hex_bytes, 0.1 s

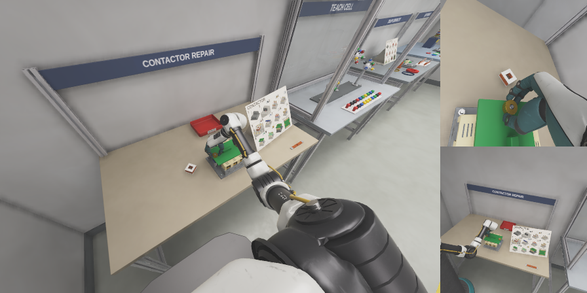R -28 592 514, 0 100 -1, -99 0 -10, 23, tips 16 27 124, 25 65 126, 7 65 126, -10 42 56, -22 42 51. Base. Head -32 46. Camera 709, 0 72 69, 100 0 0

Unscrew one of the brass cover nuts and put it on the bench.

8068027FB7FE804A9DB18800800800800800800800800800800800800800800800800800800800800
